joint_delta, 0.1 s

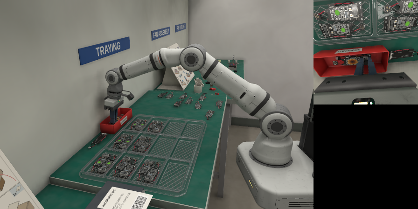R joints 18 48 62 1 61 -1, 741 -220 921, 14 -4 -99, 30 95 1, 12. Torso joints 430. Base. Camera 490 873 1410, 3 -93 -35, -100 -2 -3

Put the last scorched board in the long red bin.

R500504506500489500497 B500500500
